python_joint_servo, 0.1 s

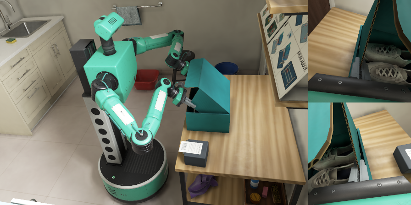R joints 72 43 -76 134 -152 95 86, 560 -148 181, 79 -1 -62, -6 -100 -5, 3. L joints 79 46 -85 135 -149 91 90, 556 155 179, 79 1 -62, 5 -100 5, 3. Torso joints 583. Base. Camera 729 -1290 1116, -26 75 -61, 96 23 -13
right.servo_j([1.250, 0.753, -1.333, 2.335, -2.646, 1.663, 1.494])
right.gripper.move(0.003)
left.servo_j([1.378, 0.798, -1.479, 2.350, -2.607, 1.592, 1.574])
left.gripper.move(0.003)
torso.move(0.583)
base.move(0.000, 0.000, 0.000)

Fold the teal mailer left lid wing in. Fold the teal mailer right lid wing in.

right.servo_j([1.252, 0.750, -1.334, 2.331, -2.639, 1.667, 1.490])
right.gripper.move(0.005)
left.servo_j([1.378, 0.803, -1.474, 2.348, -2.599, 1.585, 1.574])
left.gripper.move(0.005)
